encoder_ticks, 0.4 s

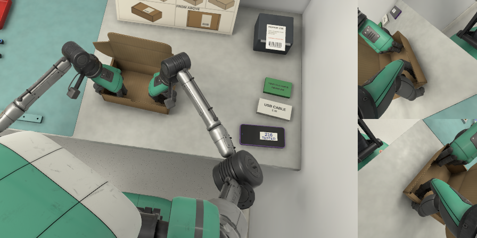R joints 43 22 -48 81 51 -87 -54, 481 -105 819, 5 -41 -91, -3 91 -41, 5, tips 18 36 123, 22 57 124, 6 56 123, -10 43 56, -22 41 51. L joints 39 25 -43 85 60 -83 -55, 469 97 825, 3 24 -97, 2 97 24, 33, tips 15 -23 124, 24 -70 125, 6 -71 125, -10 -40 66, -21 -39 59. Torso joints 306. Base. Camera 49 -169 1829, 34 2 -94, 14 -99 3
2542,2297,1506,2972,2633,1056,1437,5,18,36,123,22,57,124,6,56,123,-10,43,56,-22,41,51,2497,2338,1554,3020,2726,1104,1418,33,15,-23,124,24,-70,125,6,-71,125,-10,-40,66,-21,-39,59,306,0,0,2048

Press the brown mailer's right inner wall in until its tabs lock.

2545,2300,1506,2983,2632,1042,1445,9,18,34,123,22,58,124,6,58,124,-10,43,56,-22,41,51,2497,2339,1554,3023,2726,1103,1419,33,15,-22,124,24,-71,125,6,-71,125,-9,-39,66,-21,-39,59,306,0,0,2048
